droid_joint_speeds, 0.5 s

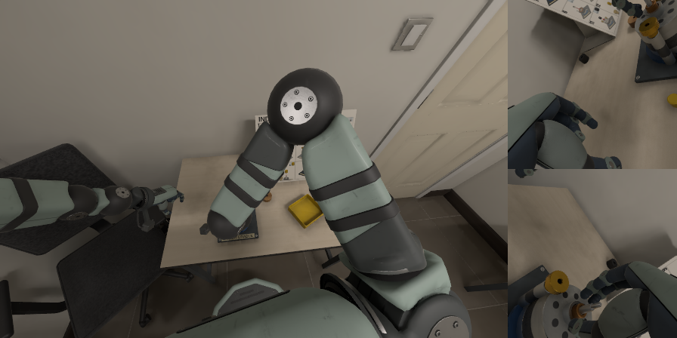R joints 131 -10 55 130 63 17 49, 393 -29 113, 3 -3 -100, 100 -10 3, 25, tips 12 21 104, 20 57 106, 5 59 106, -8 34 56. L joints 139 24 6 121 -11 1 -61, 463 165 112, 0 1 -100, -67 74 1, 26, tips 13 -13 104, 13 -66 105, 5 -36 62, -8 -34 55. Torso joints 719. Base. Head -16 51. Camera 128 -20 647, 61 -18 -78, -28 -96 0

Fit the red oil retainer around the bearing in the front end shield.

[0.16, 0.31, 0.05, 0.11, 0.00, -0.09, -0.23, 0.48, 0.001, -0.018, 0.001, -0.001, 0.017, 0.000, 0.000, 0.018, 0.000, 0.000, 0.000, 0.000, 0.00, 0.00, 0.00, 0.00, 0.00, 0.00, 0.00, 0.68, 0.000, 0.000, 0.000, 0.000, 0.000, 0.000, 0.000, 0.000, 0.000, 0.000, 0.000, 0.000, 0.000, 0.000, 0.000, 0.000, 0.00, 0.00]
